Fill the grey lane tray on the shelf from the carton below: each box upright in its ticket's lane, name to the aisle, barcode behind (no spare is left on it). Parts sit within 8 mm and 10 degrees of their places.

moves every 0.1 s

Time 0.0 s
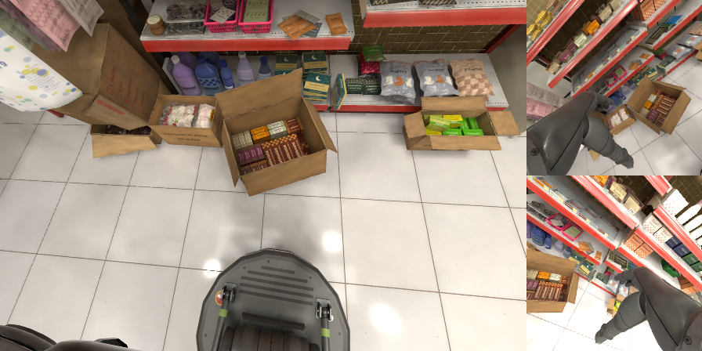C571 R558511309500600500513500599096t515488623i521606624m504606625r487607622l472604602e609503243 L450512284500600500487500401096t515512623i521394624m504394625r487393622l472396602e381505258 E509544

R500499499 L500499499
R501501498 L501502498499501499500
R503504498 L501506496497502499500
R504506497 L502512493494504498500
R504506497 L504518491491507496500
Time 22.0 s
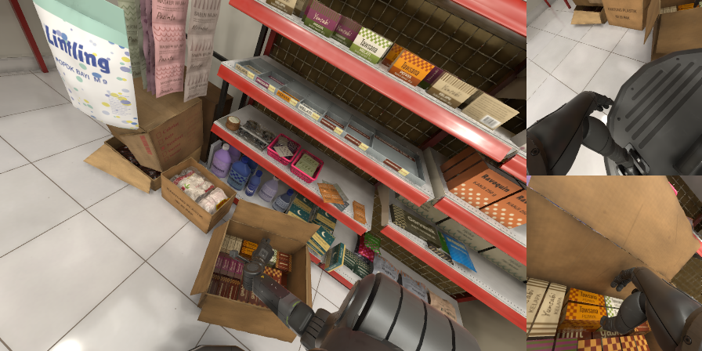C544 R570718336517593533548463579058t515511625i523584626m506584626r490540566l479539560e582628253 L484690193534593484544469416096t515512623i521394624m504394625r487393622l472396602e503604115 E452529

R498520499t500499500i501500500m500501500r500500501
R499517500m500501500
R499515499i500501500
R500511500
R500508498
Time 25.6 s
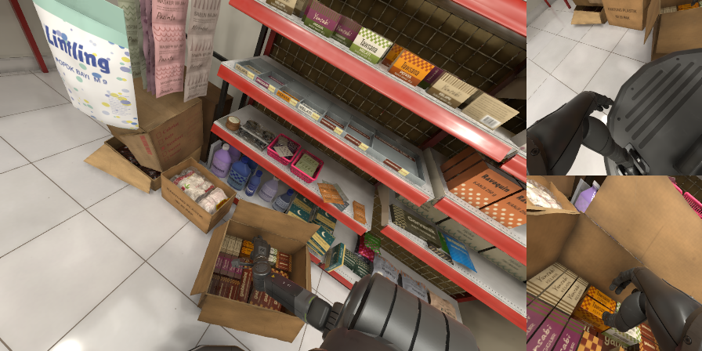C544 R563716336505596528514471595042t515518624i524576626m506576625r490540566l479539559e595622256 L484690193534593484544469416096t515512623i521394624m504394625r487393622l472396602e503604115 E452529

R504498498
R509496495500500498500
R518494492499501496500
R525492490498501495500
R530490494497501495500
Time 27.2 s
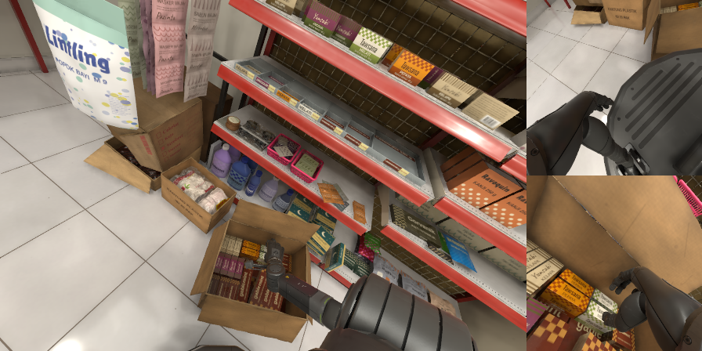C544 R580714333516596524515474595043t515518624i524576626m506576625r490540566l479539559e602617255 L484690193534593484544469416096t515512623i521394624m504394625r487393622l472396602e503604115 E452529

R501521500502501497500e481513505
R500523500503501497500t500499500e479514507
R500521500e479513507
R500518500501500499500e482510506
R500513500
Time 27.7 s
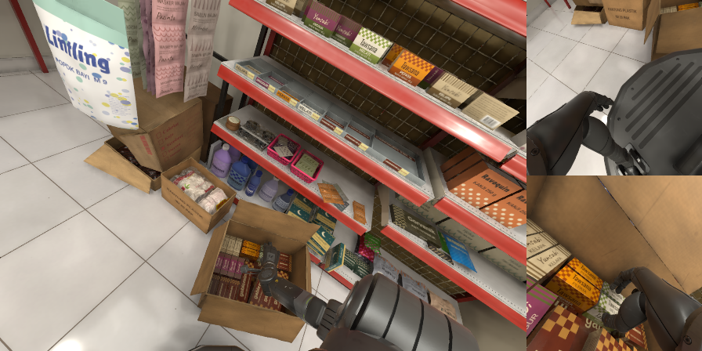C544 R580726333519594527515470594046t515516624i524577626m506578625r490540566l479539559e592623258 L484690193534593484544469416096t515512623i521394624m504394625r487393622l472396602e503604115 E452529

R499511500
R499508500
R500504496
R499503492
R499503490
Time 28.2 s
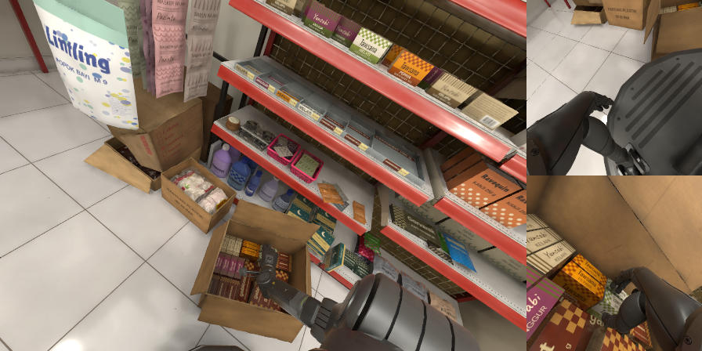C544 R580728332520594528514469594048t515516624i524582626m506578625r490540566l479539559e589625259 L484690193534593484544469416096t515512623i521394624m504394625r487393622l472396602e503604115 E452529

R499503489i500495499
R499503489
R499503489i499492499
R499499491i499492499
R499495494i499492500
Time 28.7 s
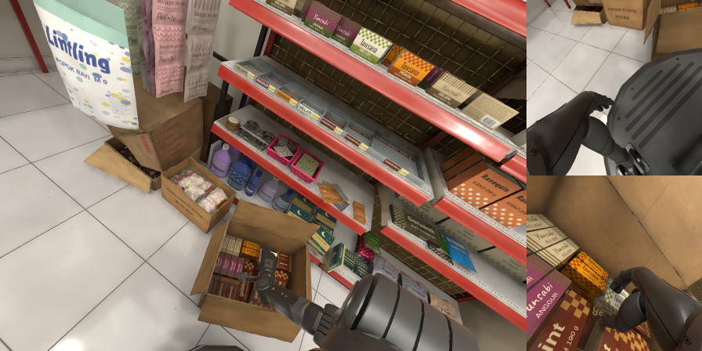C544 R579728328519594527514470594046t515516624i523576625m506578625r490540566l479539559e590625256 L484690193534593484544469416096t515512623i521394624m504394625r487393622l472396602e503604115 E452529

R500494498i500495500
R501496501i500501501
R501500503i501503500
R501503505
R500506504i500502500
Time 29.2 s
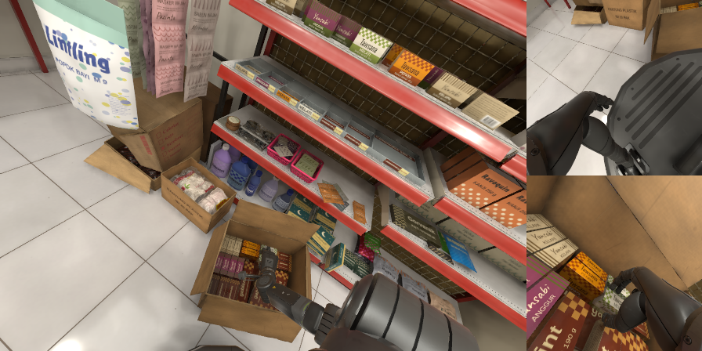C544 R579728329519594527515470594046t515516624i524577625m506578625r490540566l479539559e590624256 L484690193534593484544469416096t515512623i521394624m504394625r487393622l472396602e503604115 E452529

R500507501
R500508499
R500507500t500502500i500498500m500498500
Rt500506500r500500499
R499501501t500502500r500500499
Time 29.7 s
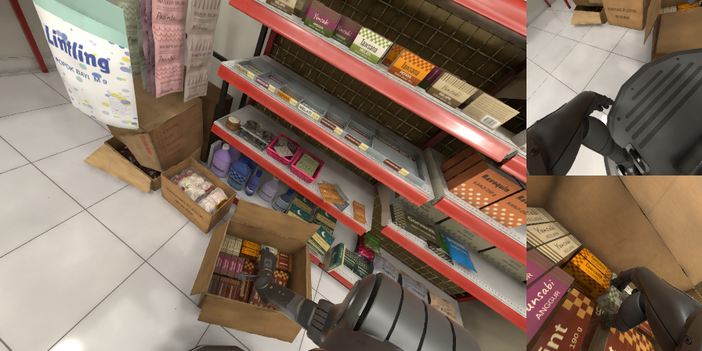C544 R579731329519594527514470594042t515519624i524576625m506576625r490540566l479539559e587626258 L484690193534593484544469416096t515512623i521394624m504394625r487393622l472396602e503604115 E452529

R500499501t500502500i500499500
R501498502t501512498i499493499m500493499r500500498l500500499
R501498503t500501500i500498500m500498500r500500501l501500500
R501498503t500503500i500496500m500496500r500500501l500500501
R500498503t499501501i501497501m500496501
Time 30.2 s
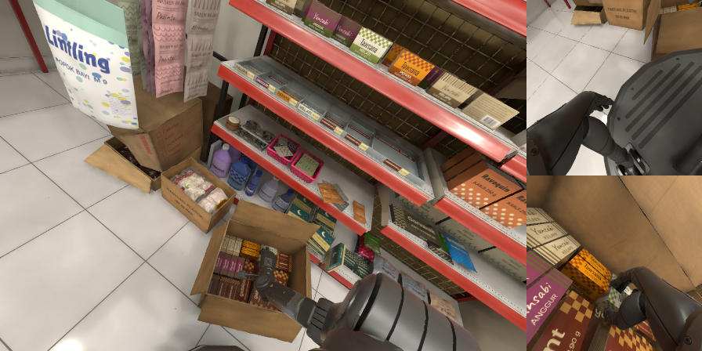C544 R580731330519594527515470594033t515524624i523572625m506572625r490540566l479539560e587626259 L484690193534593484544469416096t515512623i521394624m504394625r487393622l472396602e503604115 E452529

R501498503i500494500m500493500
Rt500504500m500495500
R500498502t500500499i500494500m500499500
R500499501t501511497i500496499m500496498r500500499l501500499
Rt502527491i499489496m499488495r500500497l501500497
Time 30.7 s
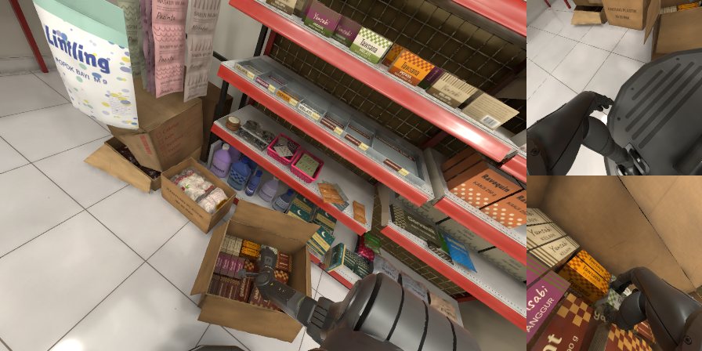C544 R580731331520594527515470594026t515526624i524567626m506567625r490540566l479539560e587626259 L484690193534593484544469416096t515512623i521394624m504394625r487393622l472396602e503604115 E452529

Rt505541482i497482493m499481492
Rt505541481i497480493m499480492r500500497
Rm499480491r500500497l501500497
Ri498479493
Rr500500497
